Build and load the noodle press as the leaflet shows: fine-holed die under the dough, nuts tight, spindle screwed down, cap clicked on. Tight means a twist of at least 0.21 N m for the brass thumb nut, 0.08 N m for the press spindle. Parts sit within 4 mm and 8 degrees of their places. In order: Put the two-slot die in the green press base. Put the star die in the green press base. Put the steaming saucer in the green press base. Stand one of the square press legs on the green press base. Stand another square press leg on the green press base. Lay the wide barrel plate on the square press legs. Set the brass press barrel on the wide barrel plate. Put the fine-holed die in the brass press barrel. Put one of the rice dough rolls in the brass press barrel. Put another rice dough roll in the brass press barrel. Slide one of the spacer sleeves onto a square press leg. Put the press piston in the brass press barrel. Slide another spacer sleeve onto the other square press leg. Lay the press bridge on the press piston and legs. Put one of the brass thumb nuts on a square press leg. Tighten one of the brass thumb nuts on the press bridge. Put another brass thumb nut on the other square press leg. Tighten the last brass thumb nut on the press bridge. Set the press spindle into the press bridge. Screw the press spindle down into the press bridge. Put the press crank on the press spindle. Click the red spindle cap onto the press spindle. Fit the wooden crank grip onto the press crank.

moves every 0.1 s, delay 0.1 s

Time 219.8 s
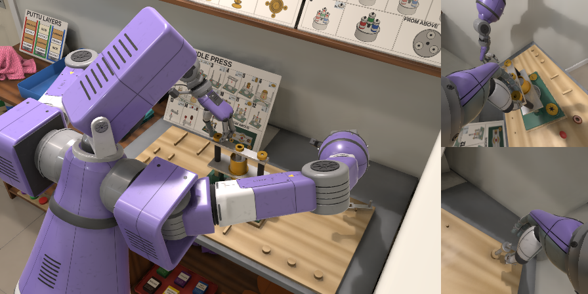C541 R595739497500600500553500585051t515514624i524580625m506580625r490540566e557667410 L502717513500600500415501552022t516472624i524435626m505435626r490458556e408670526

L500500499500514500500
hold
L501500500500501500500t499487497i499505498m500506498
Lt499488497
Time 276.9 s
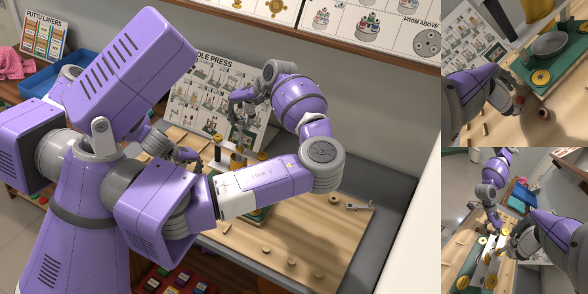C541 R518698503500600500421500561029t515525624i524569626m506569626r490540566e554660419 L478764516500600500426500433044t515483624i524424625m506423625r490460566e397682526

hold
R500500500499499500500
R500500500
R500500500500500500500
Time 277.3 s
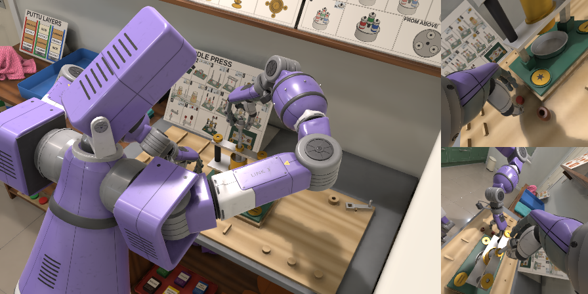C541 R518698503500600500415500552029t515525624i524569626m506569626r490540566e553661422 L478763516500600500426500433044t515483624i524424625m506423625r490460566e397682526

hold
hold
Rt500503500i499496500m500496500
Rt500505500i499494500m500494500
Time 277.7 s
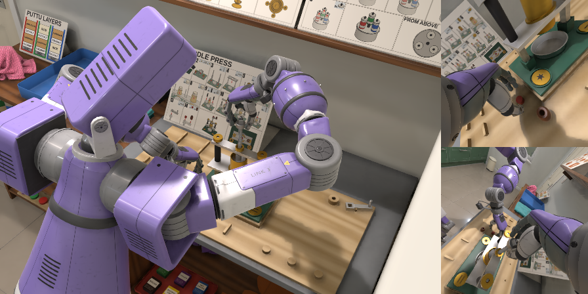C541 R518698503500600500415500552029t515525624i524569626m506569626r490540566e553661422 L478764516500600500426500433044t515483624i524424625m506423625r490460566e397682526

Rt500505500i500494500m500494500
R500500500500501500500t500500499i500494500m500494500
R500500500500509500500t500504499i500498499m500498499
R501501500500519500500t501511497i499496498m500496497r500500498
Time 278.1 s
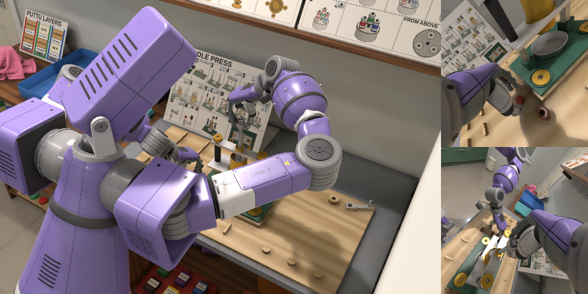C541 R518698503500600500416500554023t515525625i524563626m506564626r490540566e553661422 L478764516500600500426500433044t515483624i524424625m506423625r490460566e397682526

R501501500500533500500t502518496i499495498m500494497r500500497
R500500500500545500500t502518496i499493498m499492497e504485475
R500500500500549500500t502516496i499492498r500500497
R500500500500549500500r500500497
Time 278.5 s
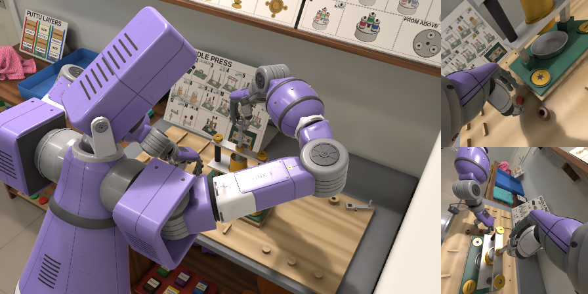C541 R518698503501600500454501589020t515529624i524564625m506565626r490540563e555658414 L478764516500600500426500433044t515483624i524424625m506423625r490460566e397682526

R500500500500548500500
R500500500501551500500r500500497e492479511
R500501501501553500500
R500501501500556500500t501515496r500501497
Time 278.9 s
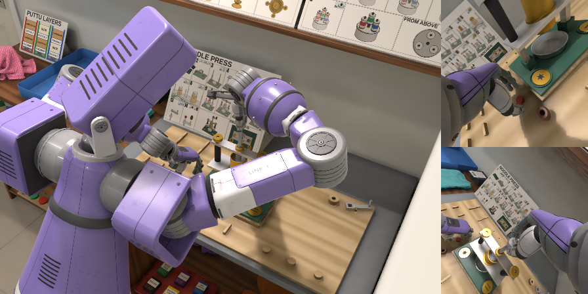C541 R518698503500600500522500598020t516529624i524564626m506565626r490540560e553650414 L478763516500600500426500433044t515483624i524424625m506423625r490460566e397682526

R500501501500558500500e479481542
R501500500500558500500
R500500500500559500500r500501499e470486547
R500501500499559500500e464482545
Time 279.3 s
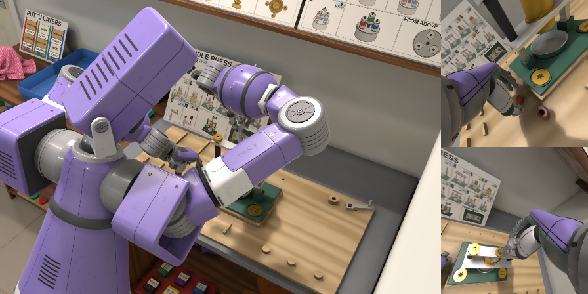C541 R518698503500600500586500551020t516528624i524563626m506564625r490541557e546643429 L478764516500600500426500433044t515483624i524424625m506423625r490460566e397683526

R500501500499555499500e459472536
R500500500500544499500r500501499e463473525
R500500499500531500500
R500500499500516500500
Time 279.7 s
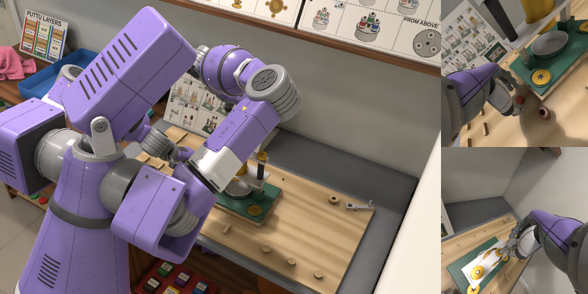C541 R518698503501600500598500483020t515528624i524563626m506564626r490542556e531634444 L478763516500600500426500433044t515483624i524424625m506423625r490460566e397682526

Re495498503
R500500500
hold
Rt500510497i499494498m500495498
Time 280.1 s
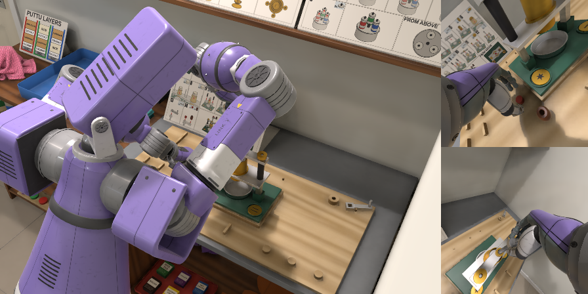C541 R518698503501600500597499474020t515528624i524563626m506564626r490543556e528633446 L478764516500600500426500433044t515483624i524424625m506423625r490460566e397683526

Rt500502500i500499500m500499500
R500500500500498500500t500499500i500501500m500501500
R500500500500490500500t500499500i500502500m500502500
R500500500500478500500t500499500i500502500m500502500
R500500500500461500500t500498500i500502500m500503500
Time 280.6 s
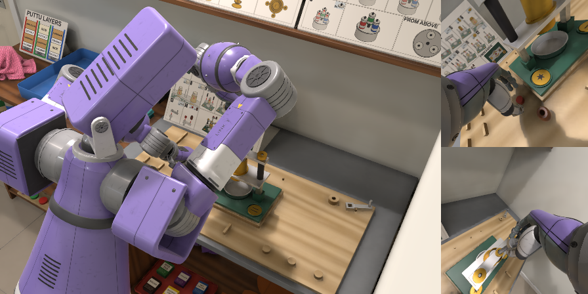C541 R518698503500600500598500480024t515526625i524565626m506566626r490543556e529632445 L478764516500600500426500433044t515483624i524424625m506423625r490460566e397682526

R500500500500449501500t500497500i500503500m500503500e527499465
R500500499500444501500
R500499499500442500500t500499500i500502500r500499504
R500501500500443500500t500501500r500499505e531518455
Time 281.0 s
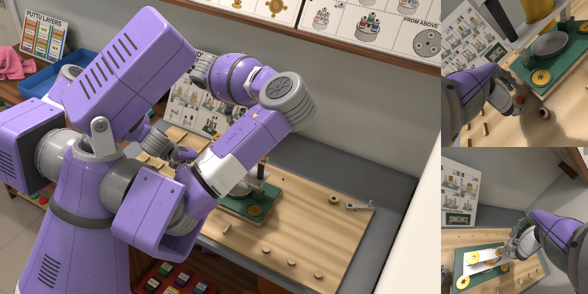C541 R518698503500600500589500545030t515524625i524568626m506569626r490543556e539633432 L478763516501600500426500433044t515483624i524424625m506423625r490460566e397682526

R500500500500444500500i499501500r500499505
R500500500501446501500r500499505
R500500500501449501500r500499505e517521470
R501500500500452501500m501500500r500499504
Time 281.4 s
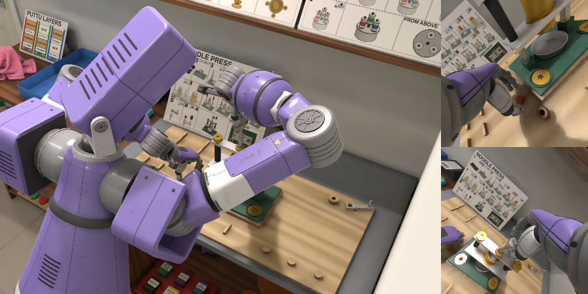C541 R517699503501600499530501596030t515524625i524569626m506569626r490541562e550641416 L478764516500600500426500433044t515483624i524424625m506423625r490460566e397682526

R501499500500453501500
R501500501500453501500e509532503 Le500500501
R501500501500451501500e507539514
R501501500500451501500
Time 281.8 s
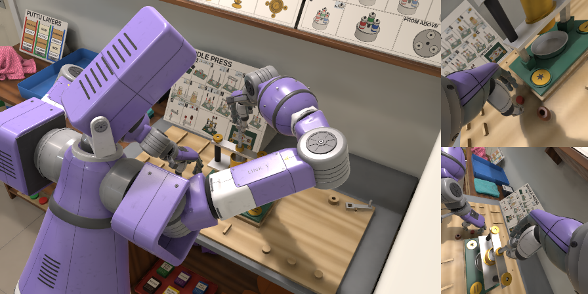C541 R518698503501600500462501593030t515525625i523569626m507569626r490540566e554651412 L478764516500600500426500433044t515483624i524424625m506423625r490460566e397682526

R500499500500458501500
R498500500500470501500
R499500500500484500500
hold
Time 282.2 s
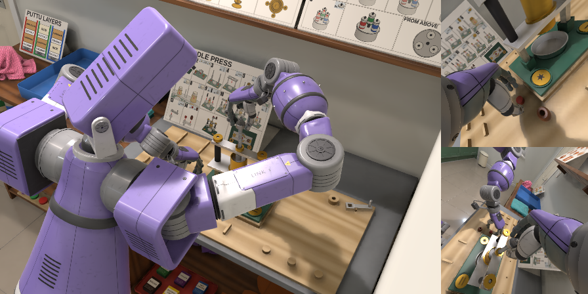C541 R518698503500600500417500556030t515525625i523569626m507569626r490540566e554660421 L478763516500600500426500433044t515483624i524424625m506423625r490460566e397682526

R500500500
hold
Rt500505500i500495500m500495500
Rt500506500i500494500m500494500
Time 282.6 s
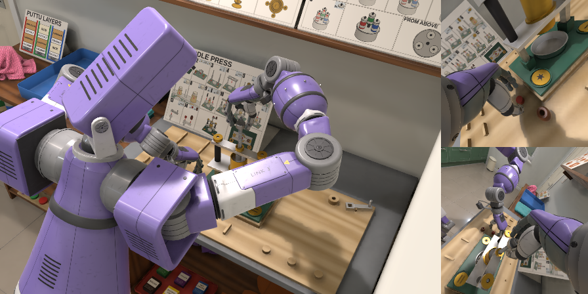C541 R518698503500600500415500552029t515525625i523569626m507569626r490540566e553660422 L478764516500600500426500433044t515483624i524424625m506423625r490460566e397682526

Rt500506500i500494500m500494500
Rt500500499i500494499m500499499
R500500500500503500500t500504499i500498500m500497499
R500500500500510500500t500511497i500496498m499494497r500500499
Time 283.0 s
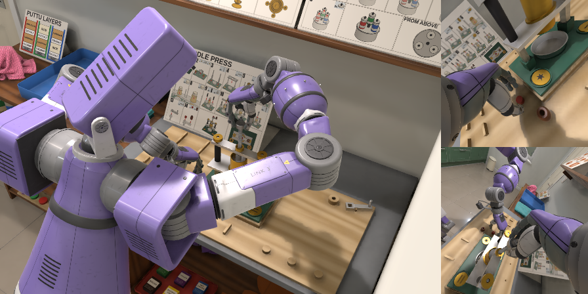C541 R518698503500600500415500553023t515526625i524563626m507565626r490540566e553660422 L478764516500600500426500433044t515483624i524424625m506423625r490460566e397682526

R501500500500521500500t501516496i499495498m499493497r500500497e503492485
R501500500500535500500t501514496
R500500500500545500500r500500497
R500500500501548500500t502514496i499493498m500492497r500500497
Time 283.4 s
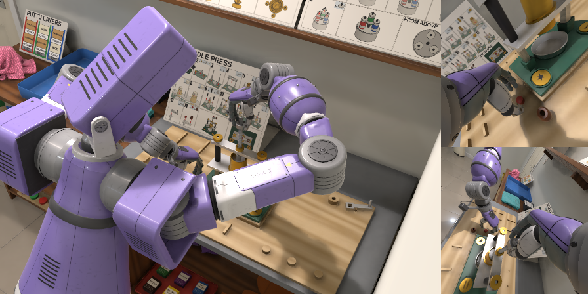C541 R518699503501600499441501580021t515528624i524564625m506565625r490540563e554658416 L478763516500600500426500433044t515483624i524424625m506423625r490460566e397682526

R500500500501548500500t502516496i499492498m500491497e498480490
R500500500500549500500t502517496i499491498r500500497
R500500500500549500500
R501500500500551500500r500501497e488479522
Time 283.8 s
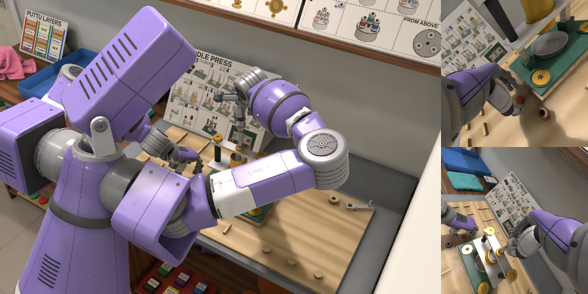C541 R518699503500600499505501600020t516529625i524563626m506565626r490540560e554650412 L478763516500600500426500433044t515483624i524424625m506423625r490460566e397682526

R501500500500554500500t501516495i498491497
R500501500500557500500e477476540
R501500501501557500500r500501499
R501500500500558500500
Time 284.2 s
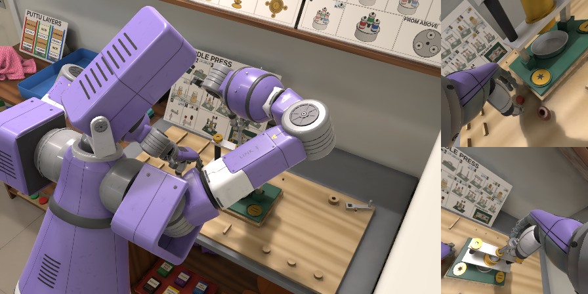C541 R518699503500600500574500567020t516528625i524563625m506564625r490541557e547642424 L478764516500600500426500433044t515483624i524424625m506423625r490460566e397682526

R501500500500557500500e469492544
R500500499499554499500t501517495r499501499e464483537
R500500499499544499500e465478526
R500500499500530499500
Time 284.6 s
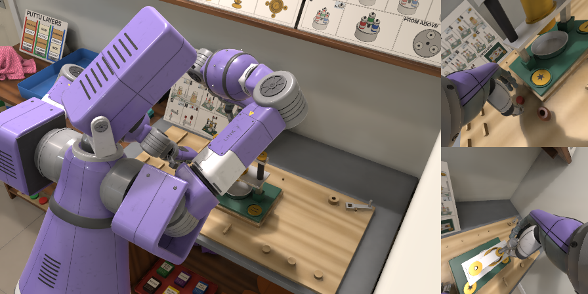C541 R518699503500600500600500494020t516528625i524563625m506564625r490543556e534636442 L478763516500600500426500433044t515483624i524424625m506423625r490460566e397682526

R500500499500515500500
R500500500500505500500m500492497
R500500500t500513497i499494498m500494498
hold
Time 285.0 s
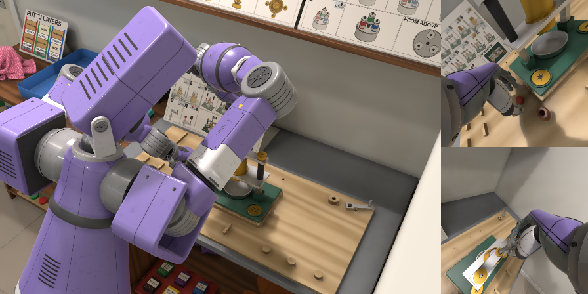C541 R518699503500600500597500474020t516528625i524563625m506564625r489543556e529633446 L478764516500600500426500433044t515483624i524424625m506423625r490460566e397682526

Rt500508498i499496499m500496499
R500500500500499500500t500502500i500499500m500499500
R500500500500496500500t500499500i500501500m500501500
R500500500500489500500t500499500i500501500
R500500500500479500500t500498500i500502500m500502500
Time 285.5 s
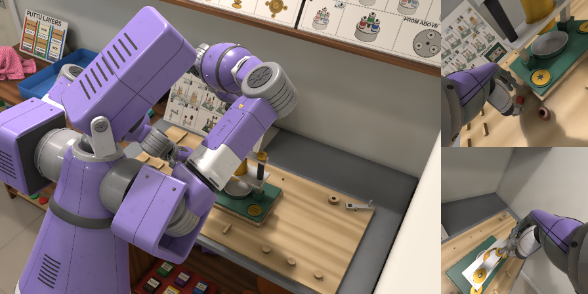C541 R518699503500600500598500478023t516526625i524564626m506565626r489543556e529633446 L478764516500600500426500433044t515483624i524424625m506423625r490460566e397682526

R500500500500463500500t500498500i500502500m500503500e517495476
R500500500500449500500t500497500i500503500m500504500
R500499499500443500500t500498500i500503500r500499502e531503457
R500499499500443501500t499500500r500499505
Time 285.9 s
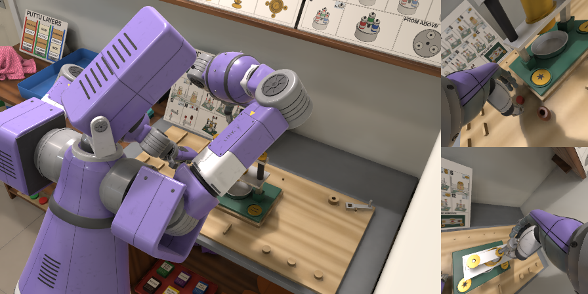C541 R518699503501600499594500534029t516524625i524567626m506569626r489543556e535632437 L478764516500600500426500433044t515483624i524424625m506423625r490460566e397682526

R500499500500442501500e531516453
R500500500500443501500t499501499m500499499r501499506
R500500500501446500500r501499505
R500500500501450501500i499500500r501499504
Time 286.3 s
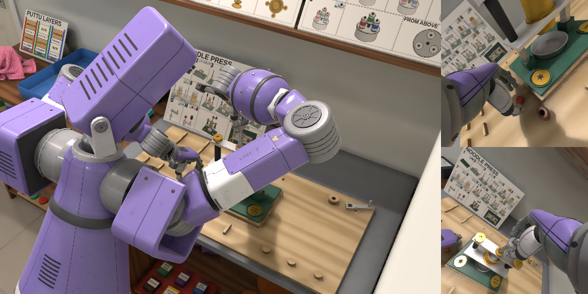C541 R518699503501600499538501592029t515524625i524569626m506569625r490541562e548638419 L478764516500600500426500433044t515483624i524424625m506423625r490460566e397682526

R501500500500452501500e512520481
R501500500500453501500r500499501
R501499501501454501500e508529503 Le500500500
R500500501500451501500e507541515
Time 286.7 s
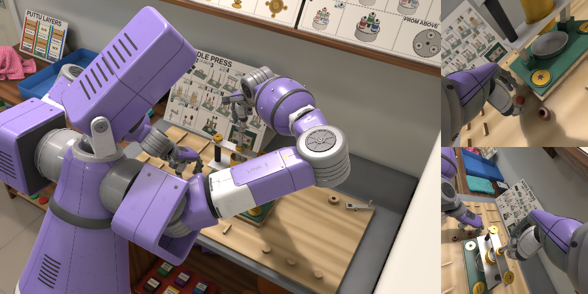C541 R518699503501600500471501596029t515524624i523569626m506569625r490540565e553647411 L478763516500600500426500433044t515483624i524424625m506423625r490460566e397682526

R501501500500452501500e503540523
R500501500500458501500
R499500500500468501500
R499500500500482500500
